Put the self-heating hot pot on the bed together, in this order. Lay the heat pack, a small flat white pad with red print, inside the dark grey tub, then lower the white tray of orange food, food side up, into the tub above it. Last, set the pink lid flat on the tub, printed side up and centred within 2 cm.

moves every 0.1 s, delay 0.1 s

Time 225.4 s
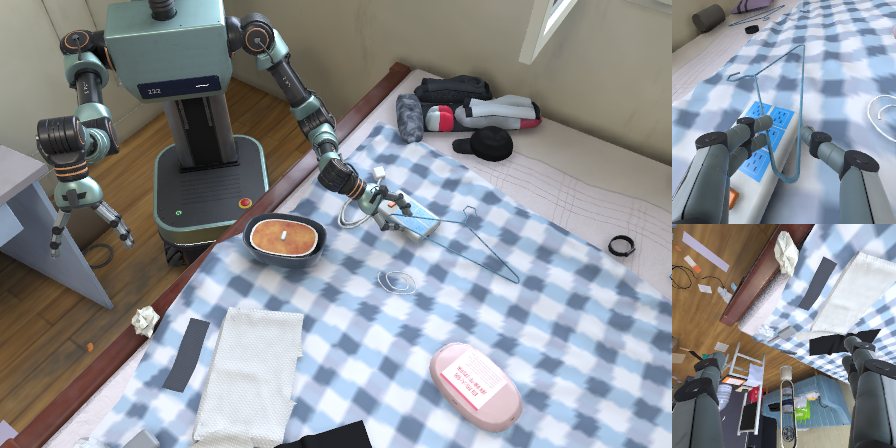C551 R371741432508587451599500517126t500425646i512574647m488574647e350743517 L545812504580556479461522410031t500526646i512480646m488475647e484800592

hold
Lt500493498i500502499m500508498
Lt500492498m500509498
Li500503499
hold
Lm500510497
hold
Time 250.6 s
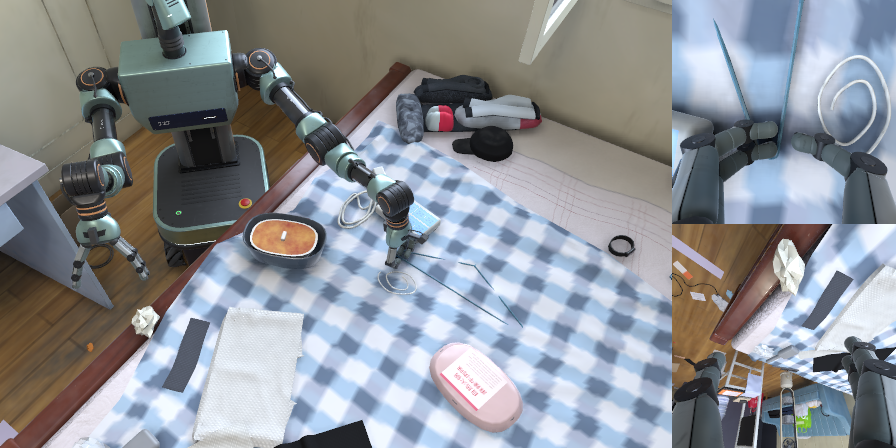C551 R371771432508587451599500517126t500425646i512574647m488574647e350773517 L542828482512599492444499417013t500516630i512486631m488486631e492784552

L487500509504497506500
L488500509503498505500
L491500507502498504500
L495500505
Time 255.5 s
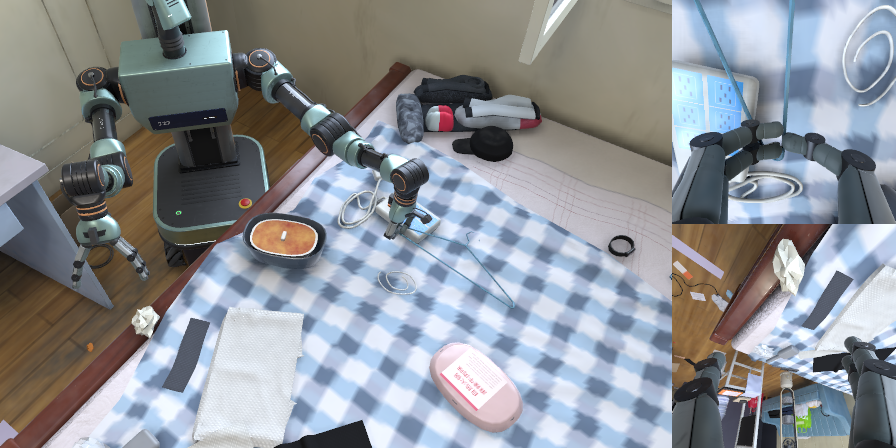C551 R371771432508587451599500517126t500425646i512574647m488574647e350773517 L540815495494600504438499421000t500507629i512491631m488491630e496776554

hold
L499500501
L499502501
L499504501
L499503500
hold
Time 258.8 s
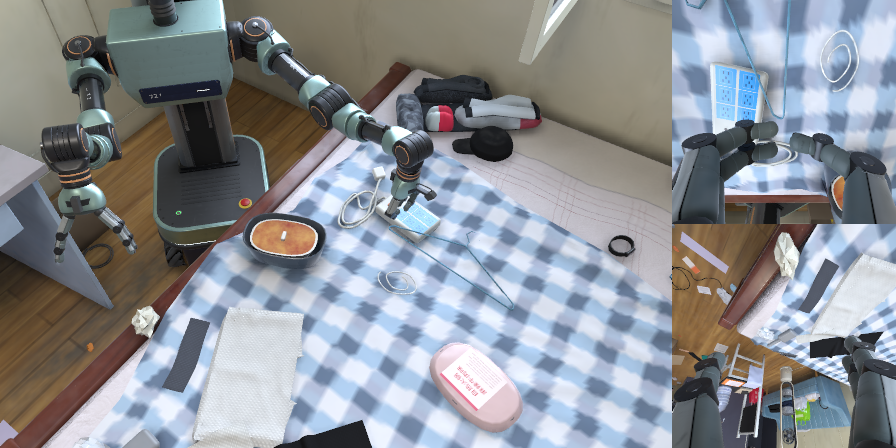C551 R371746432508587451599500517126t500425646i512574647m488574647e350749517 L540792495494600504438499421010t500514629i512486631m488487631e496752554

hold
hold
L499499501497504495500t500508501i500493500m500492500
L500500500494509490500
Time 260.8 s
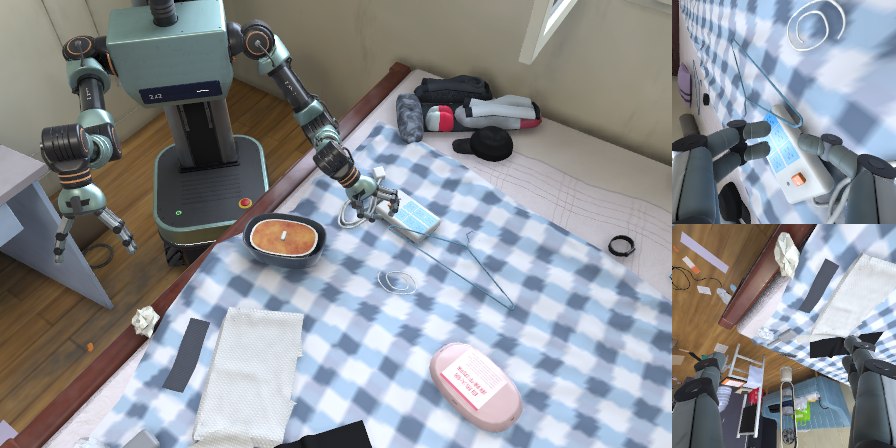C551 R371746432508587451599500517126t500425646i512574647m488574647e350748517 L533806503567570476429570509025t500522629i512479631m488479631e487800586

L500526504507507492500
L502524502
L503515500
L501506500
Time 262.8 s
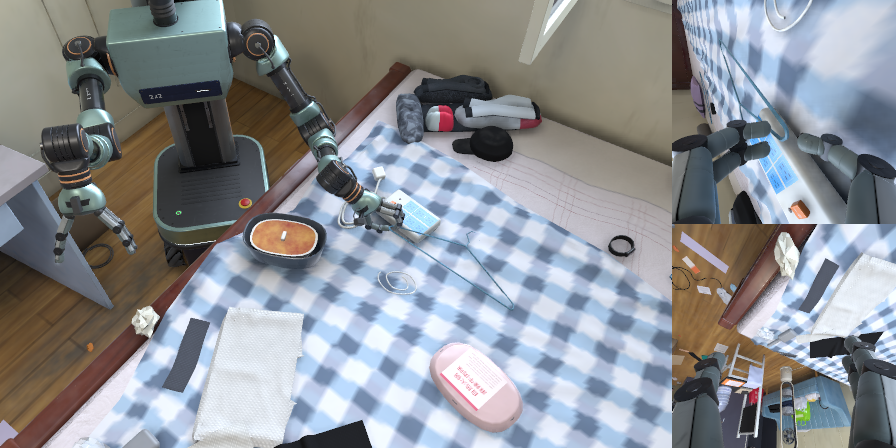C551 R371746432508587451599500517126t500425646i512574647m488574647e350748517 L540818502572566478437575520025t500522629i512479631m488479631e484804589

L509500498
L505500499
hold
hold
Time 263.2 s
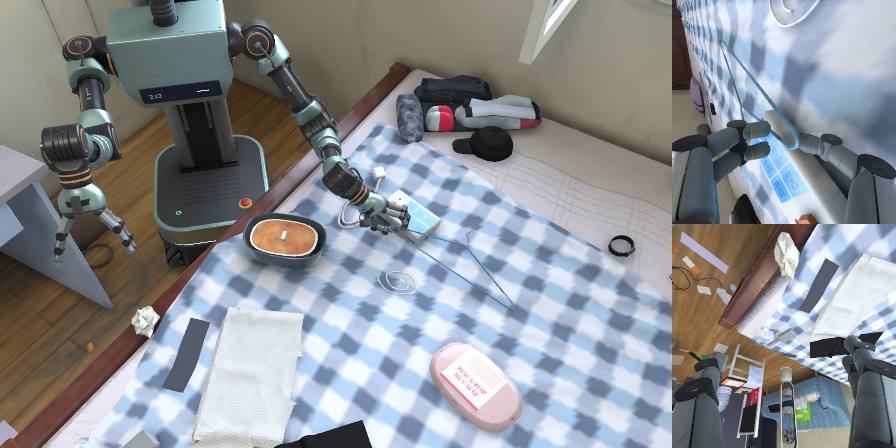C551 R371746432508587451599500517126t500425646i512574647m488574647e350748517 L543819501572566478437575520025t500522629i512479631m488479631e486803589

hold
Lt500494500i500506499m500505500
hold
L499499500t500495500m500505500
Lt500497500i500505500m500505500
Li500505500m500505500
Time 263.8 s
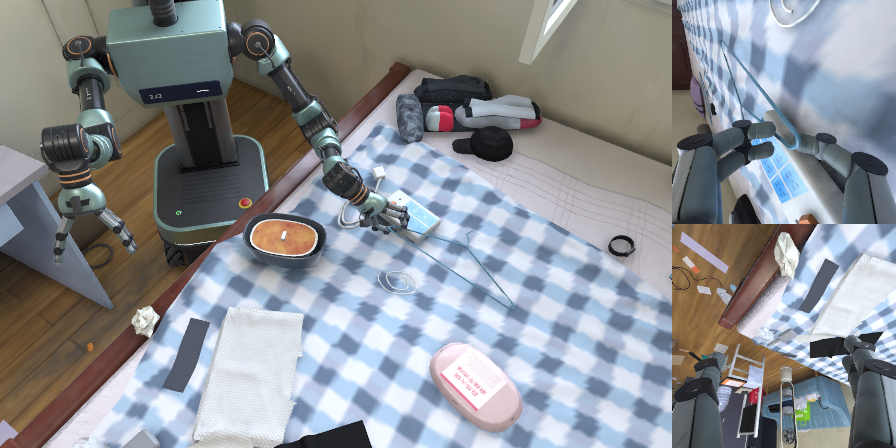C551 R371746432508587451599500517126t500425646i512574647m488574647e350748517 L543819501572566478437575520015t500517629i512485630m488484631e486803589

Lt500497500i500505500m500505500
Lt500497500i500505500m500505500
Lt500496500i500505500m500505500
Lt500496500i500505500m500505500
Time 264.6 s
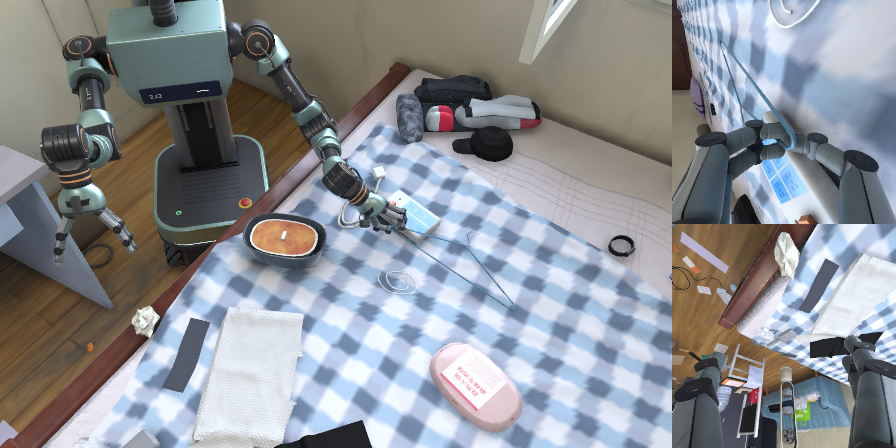C551 R371746432508587451599500517126t500425646i512574647m488574647e350748517 L543819501572566478437575520000t500509630i512495631m488495631e486803589

Lt500496497i500505498m500505498
Lt500493494i500507496m500507496
Lt500492495i500507496
Li500505497m500505497
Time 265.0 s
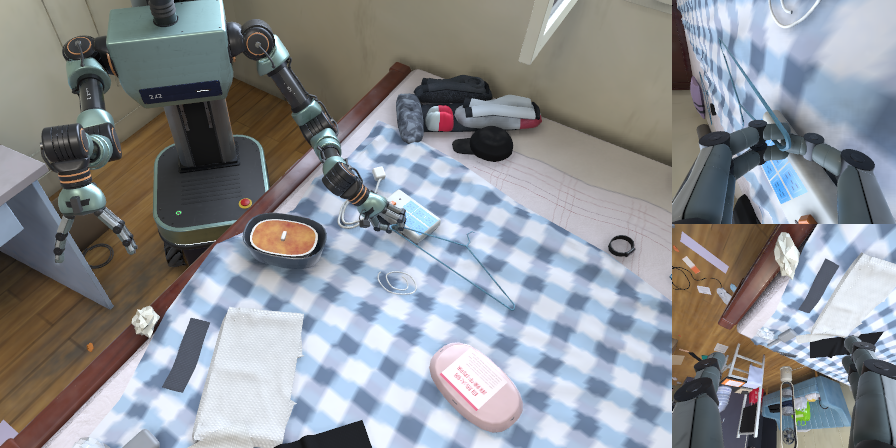C551 R371746432508587451599500517126t500425646i512574647m488574647e350748517 L543819501572566478437575520000t500505628i512498629m488498629e485803589

hold
L500499500t500495497i500504498m500504498
hold
L499499500
L499499501t500496497m500503498
Li500503498
hold
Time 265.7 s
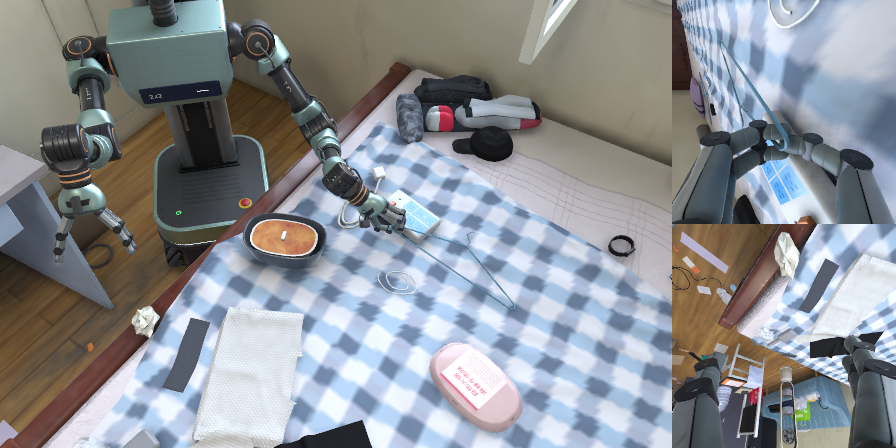C551 R371746432508587451599500517126t500425646i512574647m488574647e350748517 L543819501572566478437575520000t500505628i512498629m488498629e485803589

Lt500495497i500504498m500504498
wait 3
Lt500496497i500503498m500503498
Lt500497498i500502498m500502498
Lt500499500i500500501m500500499
Lt500501501i500499501m500499501
hold
L500498500500501500500t500497498i500503498m500502499
L500497499500504500500t500494496i500505497m500505497
L501496498500507500500t500494496i500505497
L501496497500509500500
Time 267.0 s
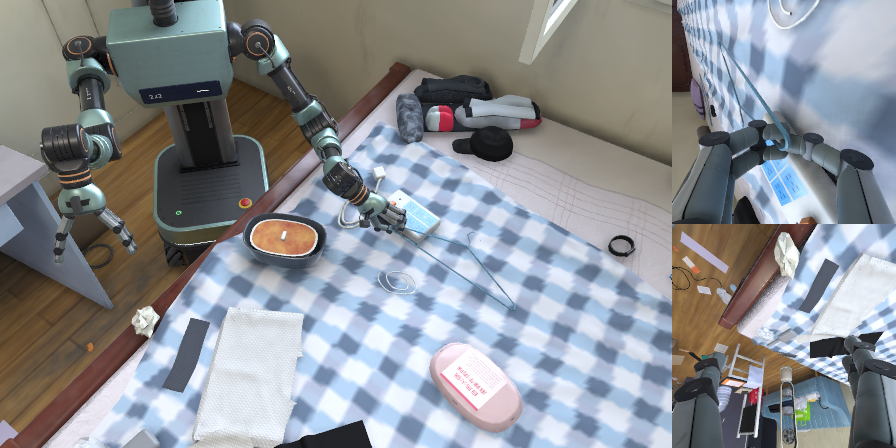C551 R371746432508587451599500517126t500425646i512574647m488574647e350748517 L543819500571566476437575521000t500505628i512498630m488498630e486803589

L501496496499511500500t500496498i500503498m500503498
L502495496499511500500
L503495496499512500500
L502495496499512500500
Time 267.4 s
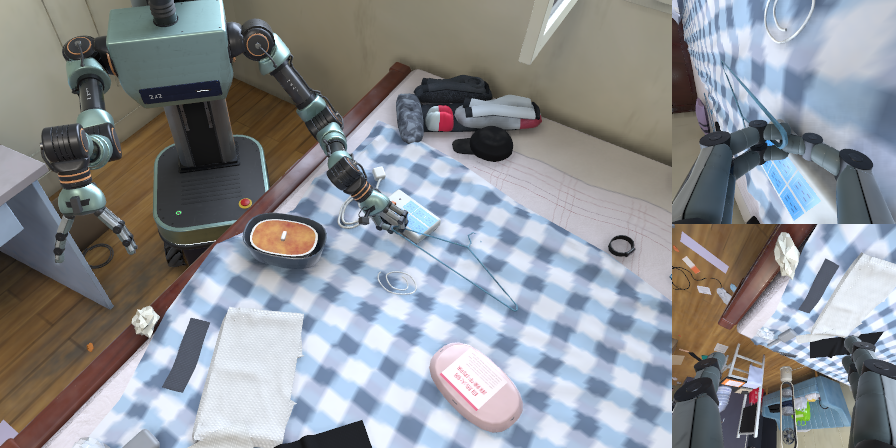C551 R371746432508587451599500517126t500425646i512574647m488574647e350748517 L544818499567566466441575530000t500505628i512498629m488498630e491801594

L503496496499512499500
L504495496499512498500
L504495495499512498500
L505496494499512499500
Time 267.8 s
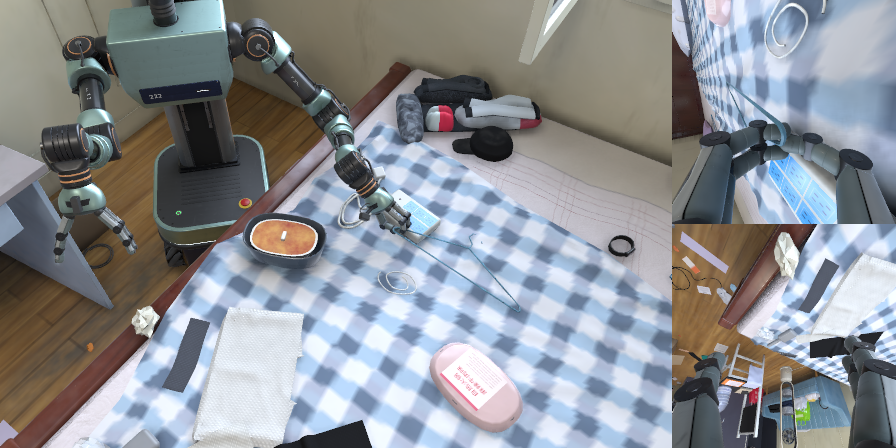C551 R371746432508587451599500517126t500425646i512574647m488574647e350748517 L545816496561565454448576539000t500505628i512498629m488498630e496798599

L508496493499512499500t500497498i500502499
L512496492499512498500
L515497489499511498500
L520498487499510500500
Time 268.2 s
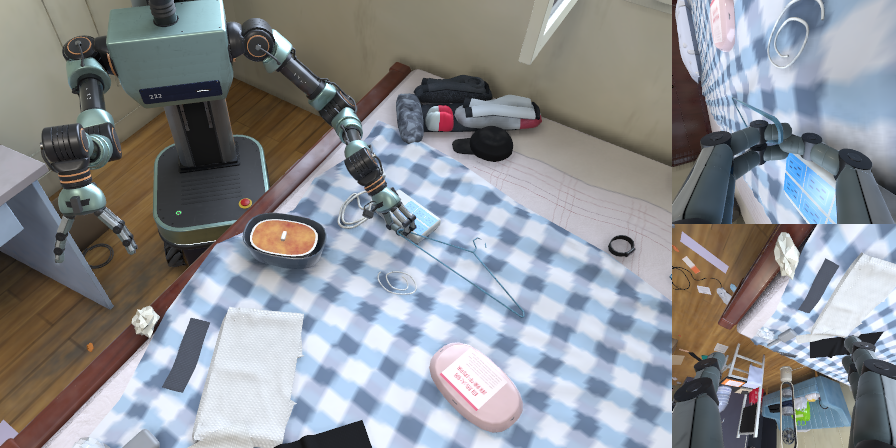C551 R371746432508587451599500517126t500425646i512574647m488574647e350748517 L548815493553563443457578546000t500504628i512499629m488498629e501794602

L522497486500509500500
L523497487500508500500
L522498487500508500500
L523499487499508500500
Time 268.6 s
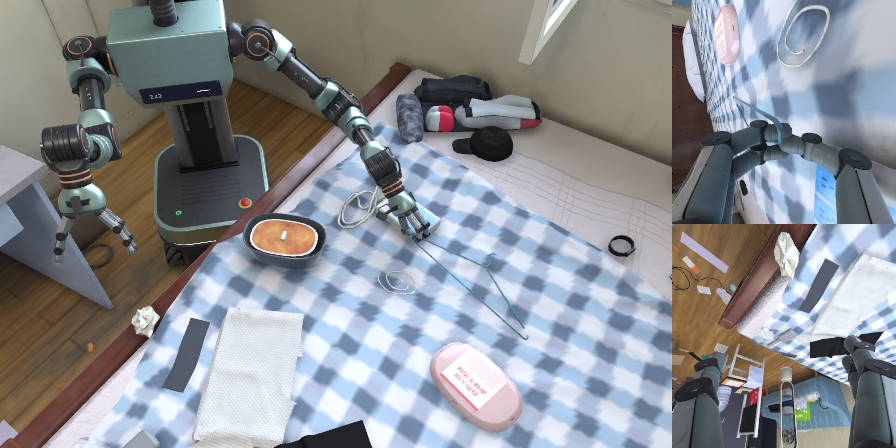C551 R371746432508587451599500517126t500425646i512574647m488574647e350748517 L557815486545563437464578551000t500504628i512499629m488498629e503790598

L522499486499508500500
L522498486499508499500
L519498488500507499500
L516498491500505499500
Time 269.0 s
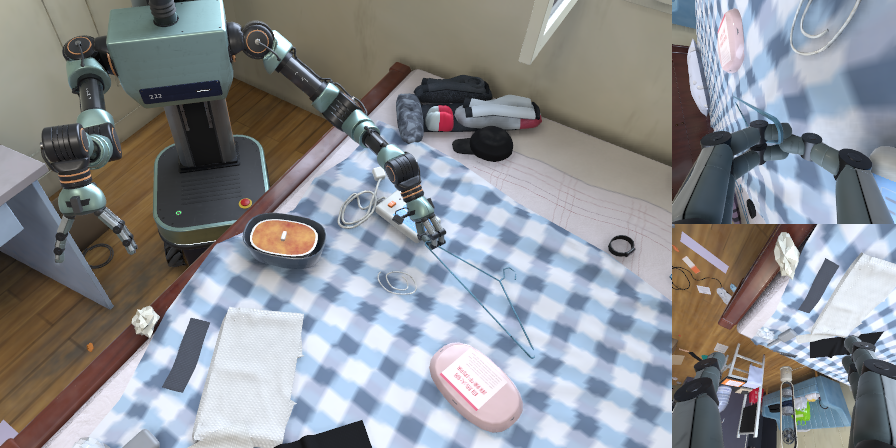C551 R371746432508587451599500517126t500425646i512574647m488574647e350748517 L567815480538562431470578554000t500504628i512499629m488498629e504786589

L510498495500503499500
L504498498
L500498500499501500500
hold
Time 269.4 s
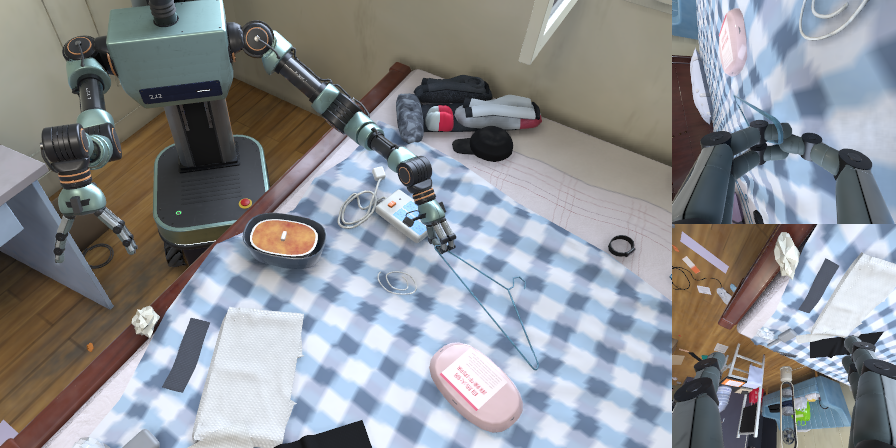C551 R371746432508587451599500517126t500425646i512574647m488574647e350748517 L571815477534562429473579556000t500504628i512499629m488498629e504782583

L499499501500500500500
L500498498
L500498494
L501498490500501500500
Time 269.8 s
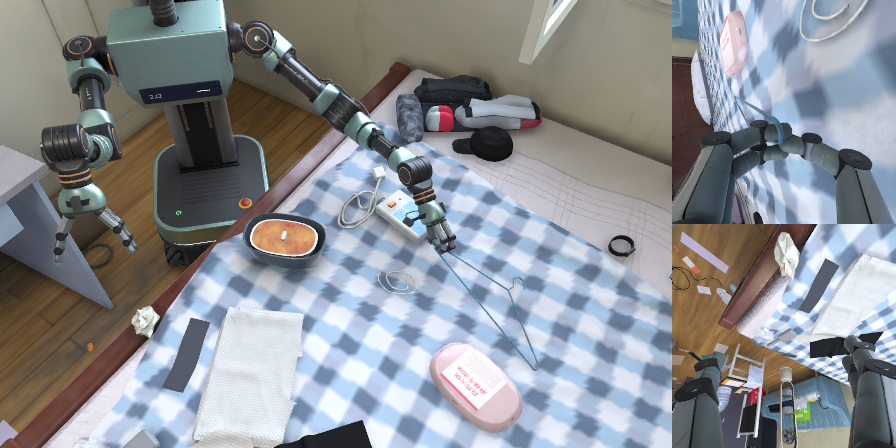C551 R371746432508587451599500517126t500425646i512574647m488574647e350748517 L571815477534562429473579556000t500504628i512499629m488498629e504782582

L502498487m500502499
L502498485500502500500
L502498484
L500498487500502499500
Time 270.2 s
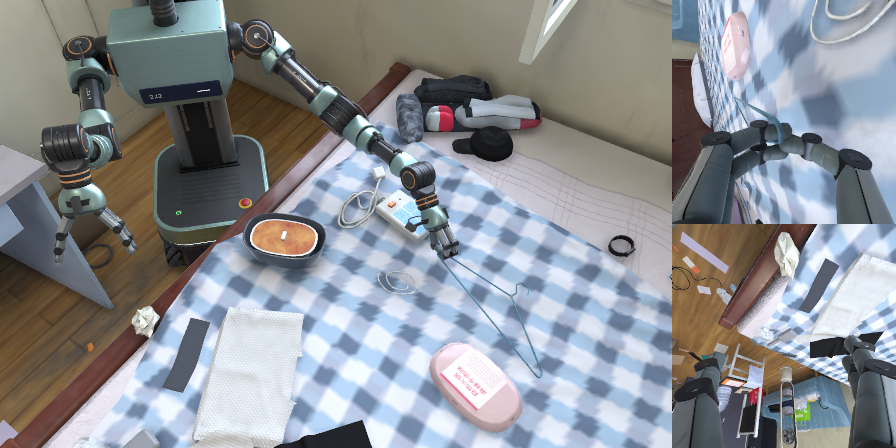C551 R371746432508587451599500517126t500425646i512574647m488574647e350748517 L572815471532562428474579556000t500504628i512499629m488498630e502778574

L499497491500503499500
L497498496500504500500
L496497499500504500500
L496498501500504500500
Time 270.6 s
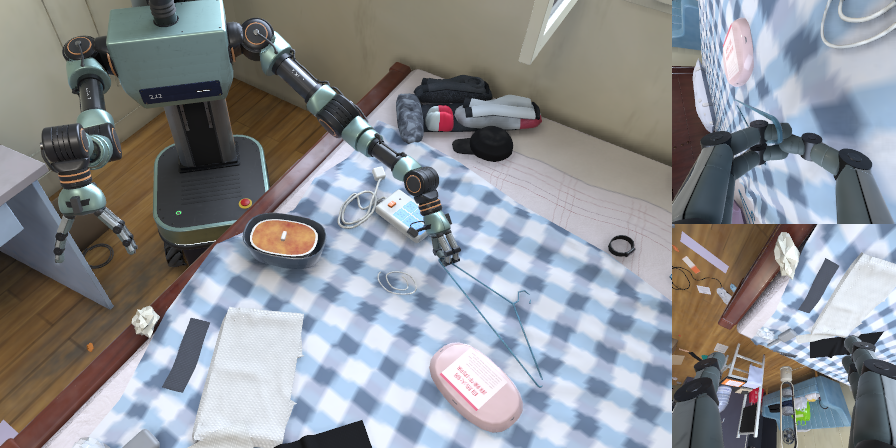C551 R371746432508587451599500517126t500425646i512574647m488574647e350748517 L572815467530562427477579557000t500504628i512499629m488498630e501771568

L496498501500504500500
L496498501500504500500
L496498501500504500500
L496497502500504500500
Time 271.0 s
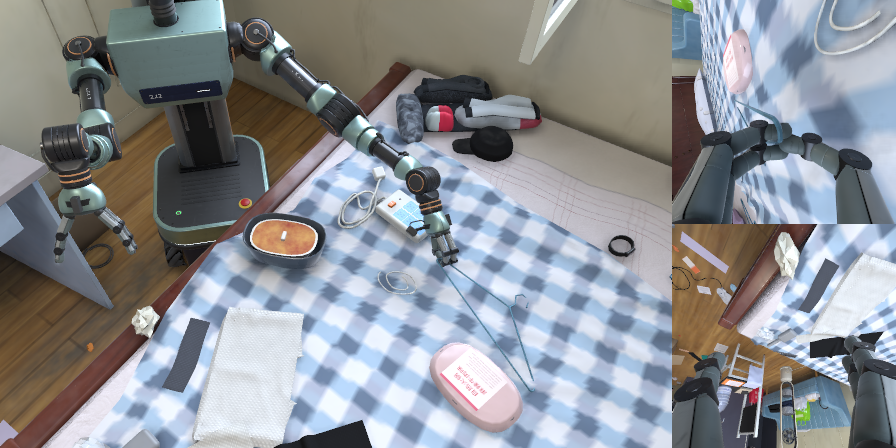C551 R371746432508587451599500517126t500425646i512574647m488574647e350748517 L571815467525562426480579559000t500504628i512499629m488498630e501770567

L495498502500504500500
L495499502500503500500
L495499503500504500500
L495498503500504500500
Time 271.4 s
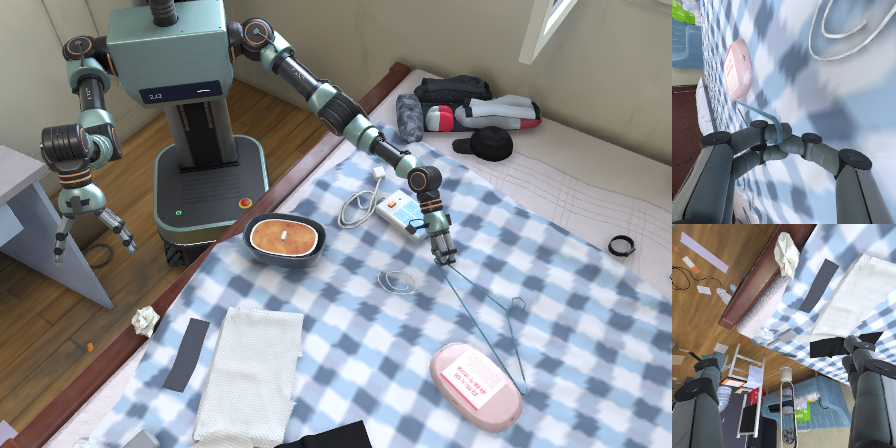C551 R371746432508587451599500517126t500425646i512574647m488574647e350748517 L570815467521562424483579560000t500504628i512499629m488498630e502770567

L495497503500504500500
L495497503500504500500
L495497503500504500500t500498499
L496498503500504500500
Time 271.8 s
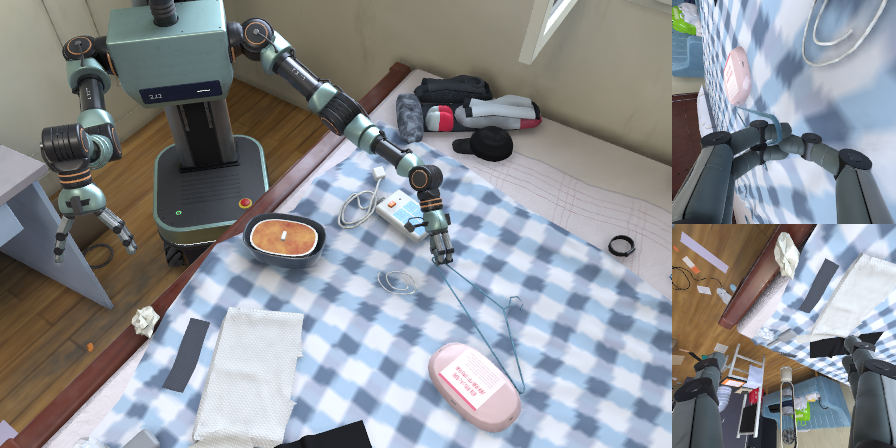C551 R371746432508587451599500517126t500425646i512574647m488574647e350748517 L568815467517562423487578561000t500504628i512499629m488498629e502770569

L495498503500504500500
L495498504500504500500
L495498504499504500500
L495498503499504500500
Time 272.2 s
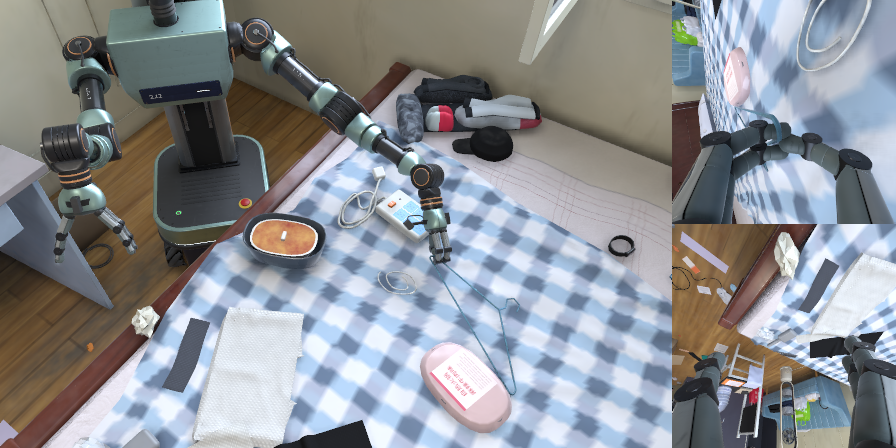C551 R371746432508587451599500517126t500425646i512574647m488574647e350748517 L567815468513562423490578561000t500504628i512498630m488498629e503770569

L495499503500504500500
L495498504500504500500
L495498504500504500500t500500499i500500499m500501500
L495498504500504500500t500502501i500499500m500499501
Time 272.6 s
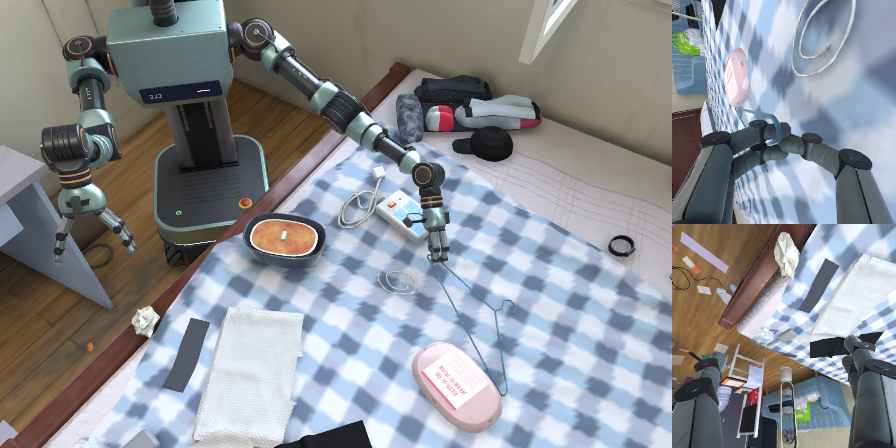C551 R371746432508587451599500517126t500425646i512574647m488574647e350748517 L565815469508562422493579561000t500504628i512498630m488498629e503771570

L495498504500504500500i500498501
L495498504500504500500i500499500m500499500
L495498504500504500500
L494498504500504500500
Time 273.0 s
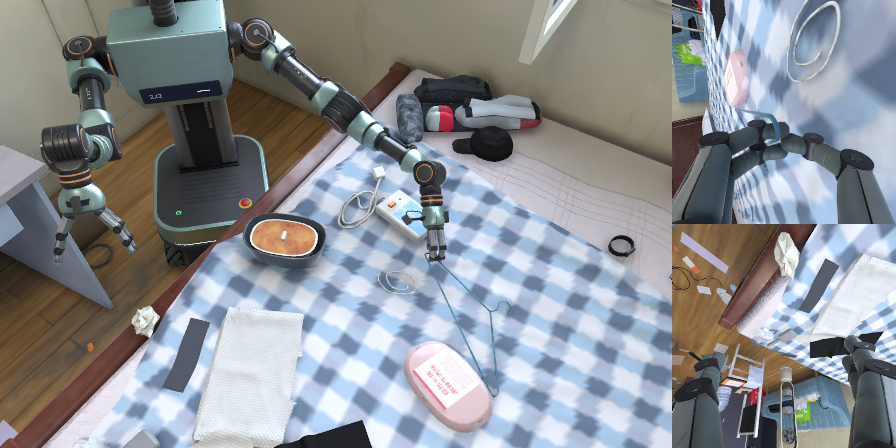C551 R371746432508587451599500517126t500425646i512574647m488574647e350748517 L564815470504562422497579562000t500506628i512496631m488497630e504771571

L494498504500504500500t500499500i500501499m500501500
L495498504500503500500
L496498504500503500500
L496498503
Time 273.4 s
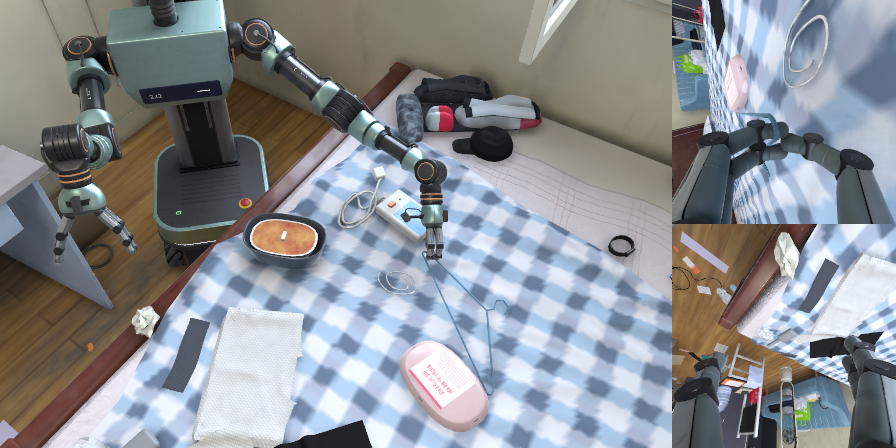C551 R371746432508587451599500517126t500425646i512574647m488574647e350748517 L562815472500562421500579562000t500505628i512496631m488497630e504772573

hold
L498498501500501500500
L499498501
hold
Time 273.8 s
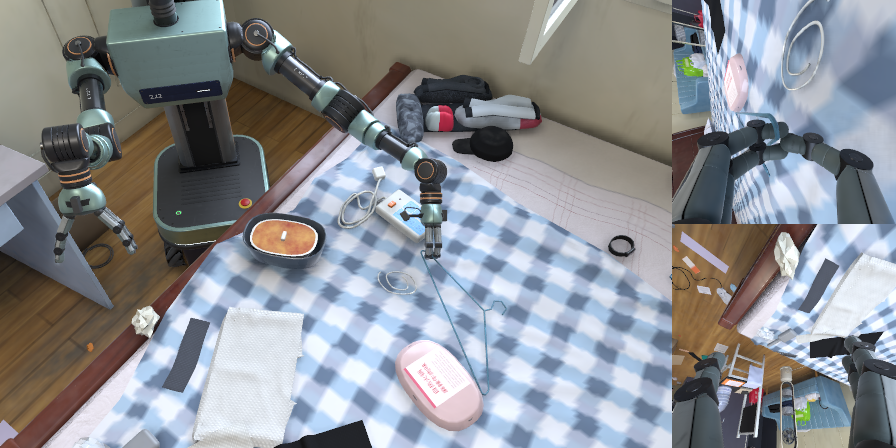C551 R371746432508587451599500517126t500425646i512574647m488574647e350748517 L561815472498562422501578562000t500505629i512496631m488497630e505772573

hold
hold
hold
L498498501
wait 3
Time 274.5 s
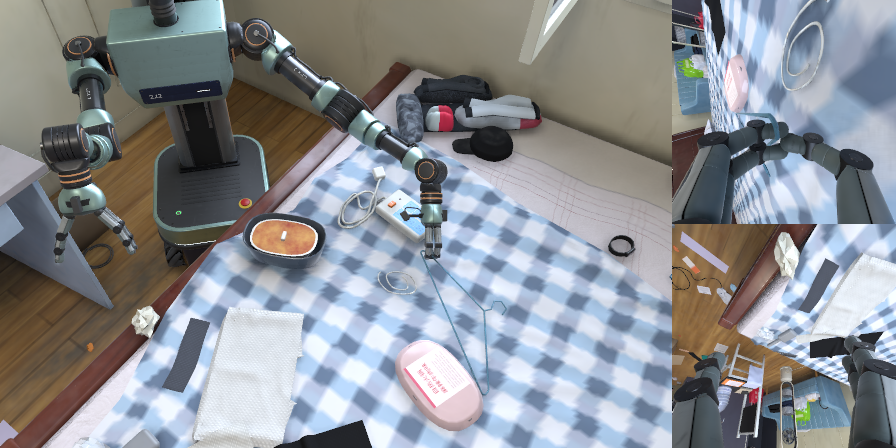C551 R371746432508587451599500517126t500425646i512574647m488574647e350748517 L561815472498562422501579562000t500506628i512496631m488497629e505772573

hold
Lt500501500m500499500
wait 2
Lt500499500m500501500
L498498502
L497498502500502500500
L496498503500503500500
L495497502500503500500
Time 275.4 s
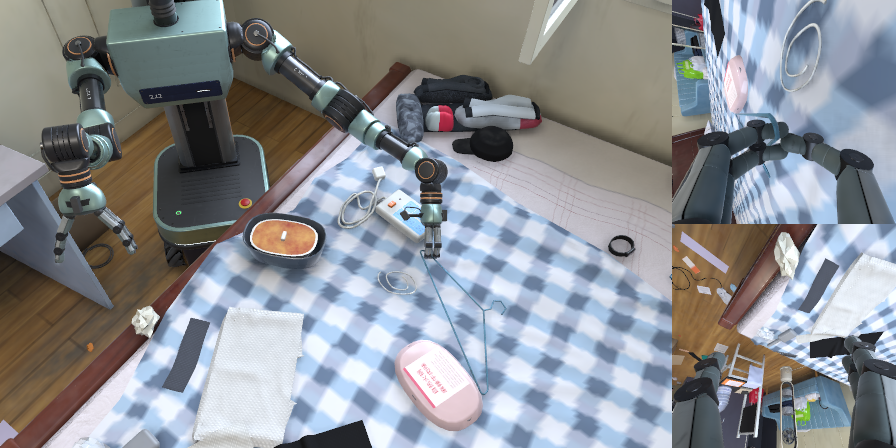C551 R371746432508587451599500517126t500425646i512574647m488574647e350748517 L561815472497562422502578562000t500505629i512496631m488497629e505772573

L495498503500503500500
L495498503500504500500
L496498503500504500500
L496498503500503500500
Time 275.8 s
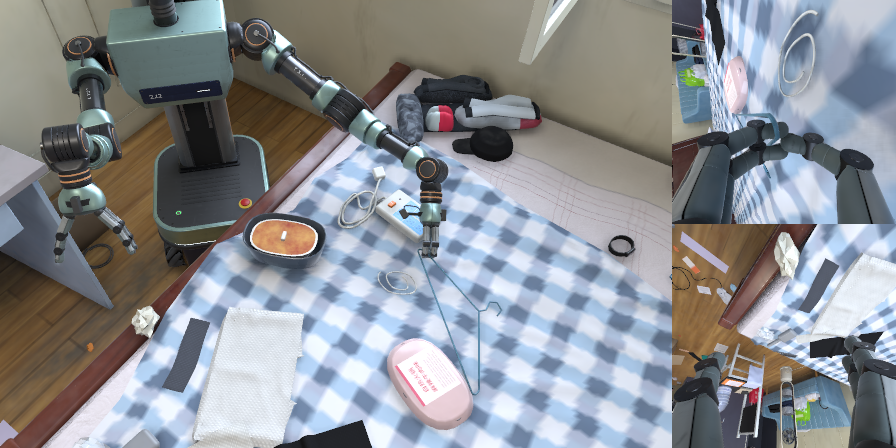C551 R371746432508587451599500517126t500425646i512574647m488574647e350748517 L559815473493562422505578562000t500505629i512496631m488497629e505771573

L495498503500503500500
L495499503500503500500
L495497503499504500500
L495498503500504500500
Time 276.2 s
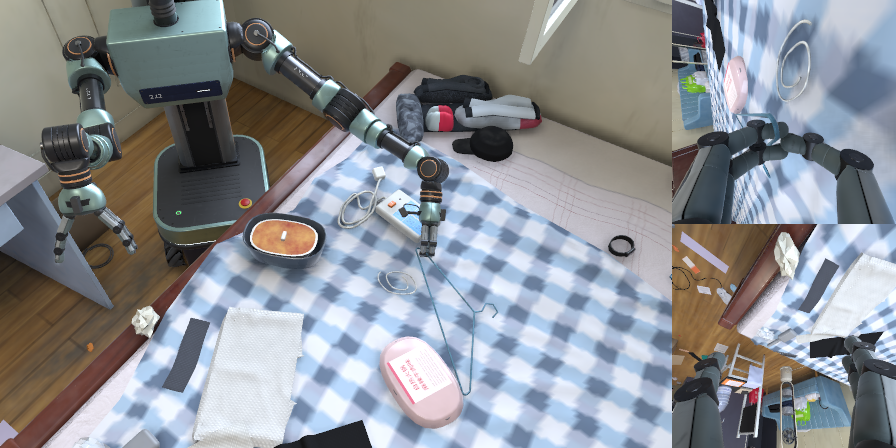C551 R371746432508587451599500517126t500425646i512574647m488574647e350748517 L558815474490562422508578561000t500505629i512496631m488497629e505771573

L495498504500503500500
L494498503500503500500
L495498504500504500500
L495498503500504500500
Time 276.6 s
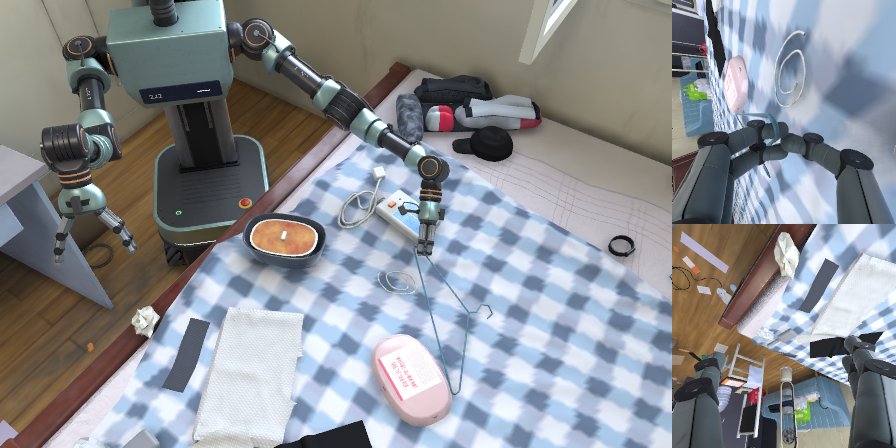C551 R371746432508587451599500517126t500425646i512574647m488574647e350748517 L556815475486562423511579561000t500505629i512496631m488497629e506771574

L495498504500504500500
L495499504500503500500
L495498504500503499500
L494498504500503500500
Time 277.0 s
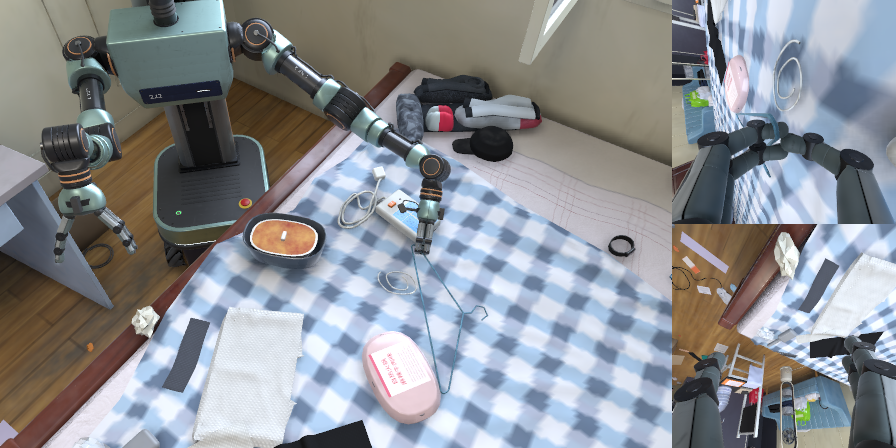C551 R371746432508587451599500517126t500425646i512574647m488574647e350748517 L555815476482562424514579560000t500505629i512496631m488497629e506770573

L495498504500504500500
L495498503500504500500
L494498503500504500500
L494498504500503500500
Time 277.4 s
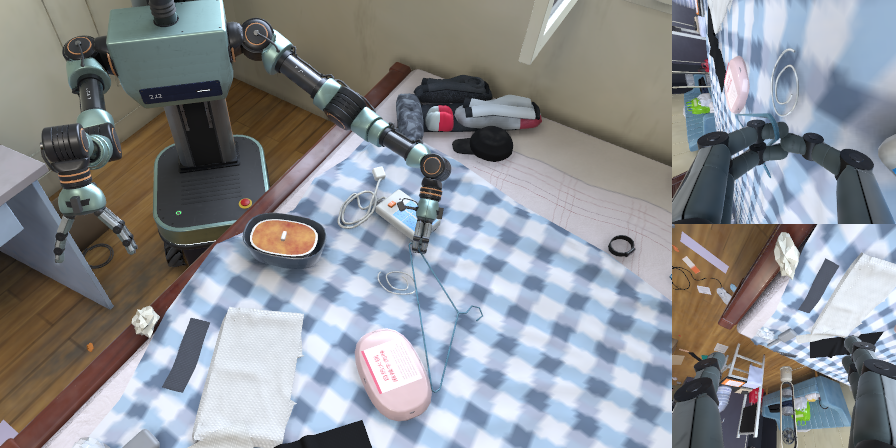C551 R371746432508587451599500517126t500425646i512574647m488574647e350748517 L553815477478562425517578560000t500505629i512496631m488497629e506770574

L495498505500503500500
L495498504500503500500
L496498503
hold
